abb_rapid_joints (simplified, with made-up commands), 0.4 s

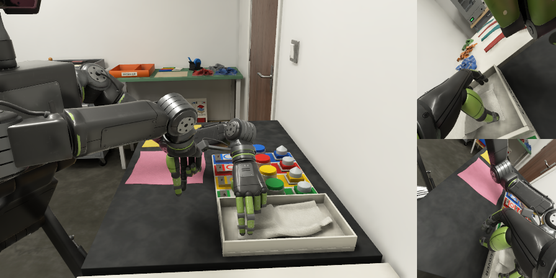R joints 95 0 -95 72 -62 68 127, 425 127 113, 8 -13 -99, -48 86 -15, 12, tips 15 34 125, 24 61 126, 6 61 125, -10 40 66, -21 39 60. L joints 39 29 -20 84 67 -75 -40, 569 185 35, 12 -13 -98, -53 83 -18, 81, tips 14 2 124, 24 -94 126, 6 -95 125, -10 -40 66, -22 -39 60. Torso joints 395. Base. Camera 804 -361 494, -48 79 -38, 86 51 -2
T_ROB_R: MoveAbsJ [94.9,0.4,-95.3,71.7,-61.5,68.2,126.6], v10, fine, tool0;
T_ROB_R: g_MoveTo 12.2;
T_ROB_R: Set_thumb [15.1,33.5,124.6];
T_ROB_R: Set_index [23.7,60.8,125.8];
T_ROB_R: Set_middle [6.2,60.6,125.0];
T_ROB_R: Set_ring [-9.8,40.2,66.3];
T_ROB_R: Set_little [-21.5,39.0,60.1];
T_ROB_L: MoveAbsJ [39.3,29.2,-20.2,84.5,67.4,-75.2,-39.6], v10, fine, tool0;
T_ROB_L: g_MoveTo 81.2;
T_ROB_L: Set_thumb [14.5,1.7,124.1];
T_ROB_L: Set_index [23.6,-94.3,125.6];
T_ROB_L: Set_middle [6.1,-94.6,125.4];
T_ROB_L: Set_ring [-9.7,-40.0,65.8];
T_ROB_L: Set_little [-21.7,-38.9,59.7];
Set_torso [395.4];
Set_base [0.0,0.0,0.0];

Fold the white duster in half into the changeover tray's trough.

T_ROB_R: MoveAbsJ [94.9,0.4,-95.3,71.6,-61.5,68.2,126.5], v10, fine, tool0;
T_ROB_R: g_MoveTo 12.1;
T_ROB_R: Set_thumb [14.9,34.0,123.9];
T_ROB_R: Set_index [23.7,60.7,125.8];
T_ROB_R: Set_middle [6.2,60.7,125.0];
T_ROB_R: Set_ring [-9.9,40.4,66.1];
T_ROB_R: Set_little [-21.1,39.0,59.7];
T_ROB_L: MoveAbsJ [38.2,28.4,-20.0,85.6,67.4,-73.9,-38.9], v30, fine, tool0;
T_ROB_L: g_MoveTo 80.5;
T_ROB_L: Set_thumb [16.8,1.6,124.2];
T_ROB_L: Set_index [23.5,-93.8,125.5];
T_ROB_L: Set_middle [6.6,-94.5,125.3];
T_ROB_L: Set_ring [-9.8,-40.2,65.5];
T_ROB_L: Set_little [-21.4,-39.1,59.5];
Set_base [-0.2,-0.2,0.0];
